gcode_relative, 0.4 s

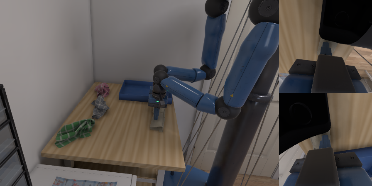R 341 -123 31, 0 0 -100, 99 -11 0, 0. L 353 -1 39, 0 0 -100, -99 10 0, 0. Base. Camera 480 828 583, -3 -90 -44, -100 0 6

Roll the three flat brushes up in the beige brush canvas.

T1 G91 G1 X-7.5 Y0.7 Z-1.0
T2 G91 G1 X-7.1 Y-0.1 Z-0.7 A0.0 B0.0 C0.0 S0.3
